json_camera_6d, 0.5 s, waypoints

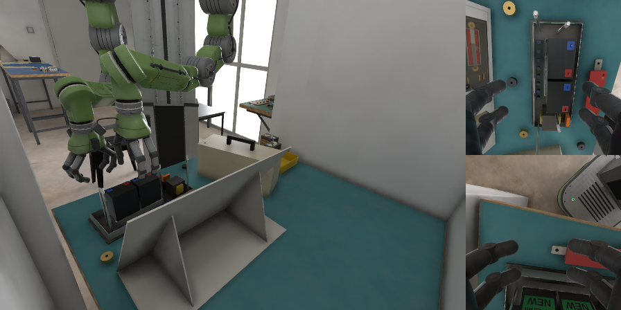R -438 63 706, -7 89 45, 49 -36 79, 53, tips 18 -35 135, 18 35 135, -18 35 135, -18 -35 135. L -262 28 607, -8 89 44, -76 -34 55, 90, tips 19 53 146, 18 -53 146, -18 -53 146, -18 54 146. Base. Camera 494, 7 -89 -45
{"right": {"position": [-0.438, 0.063, 0.706], "rotation": [-0.870, -0.278, 0.407, 0.488, -0.364, 0.793], "gripper": 0.053, "thumb": [0.018, -0.035, 0.135], "index": [0.018, 0.035, 0.135], "middle": [-0.018, 0.035, 0.135], "ring": [-0.018, -0.035, 0.135]}, "left": {"position": [-0.262, 0.028, 0.607], "rotation": [-0.644, 0.291, -0.707, -0.761, -0.339, 0.553], "gripper": 0.090, "thumb": [0.019, 0.053, 0.146], "index": [0.018, -0.053, 0.146], "middle": [-0.018, -0.053, 0.146], "ring": [-0.018, 0.054, 0.146]}, "base": [0.000, 0.000, 0.000]}

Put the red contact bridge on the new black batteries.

{"right": {"position": [-0.439, 0.063, 0.706], "rotation": [-0.870, -0.280, 0.407, 0.488, -0.364, 0.793], "gripper": 0.054, "thumb": [0.018, -0.035, 0.135], "index": [0.018, 0.035, 0.135], "middle": [-0.018, 0.035, 0.135], "ring": [-0.018, -0.035, 0.135]}, "left": {"position": [-0.253, 0.021, 0.606], "rotation": [-0.645, 0.303, -0.701, -0.761, -0.339, 0.554], "gripper": 0.093, "thumb": [0.019, 0.055, 0.146], "index": [0.018, -0.055, 0.146], "middle": [-0.018, -0.055, 0.146], "ring": [-0.018, 0.055, 0.147]}, "base": [0.000, 0.000, 0.000]}
